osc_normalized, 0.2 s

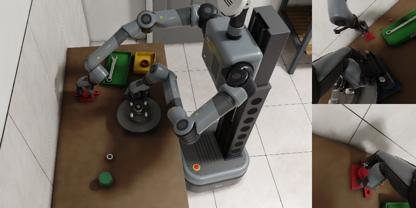R 736 -186 30, -1 -1 -100, 79 -61 0, 33, tips 16 22 124, 26 71 125, 6 70 124, -14 42 57. L 476 -66 86, 0 0 -100, -99 14 0, 61, tips 18 -7 124, 27 -85 125, 6 -85 124, -14 -43 56. Base. Camera 638 984 1426, -15 -58 -80, -97 23 1

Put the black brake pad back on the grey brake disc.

[0.000, 0.000, 0.000, 0.000, 0.000, 0.000, 0.63, 0.000, 0.000, 0.000, 0.000, 0.000, 0.000, 0.000, 0.000, 0.000, -0.001, 0.008, -0.001, -0.002, 0.001, -0.031, 0.000, 0.000, 0.000, 0.04, 0.000, 0.000, 0.000, 0.000, 0.000, 0.000, 0.000, 0.000, 0.000, 0.000, 0.000, 0.000, 0.000, 0.000, 0.000]
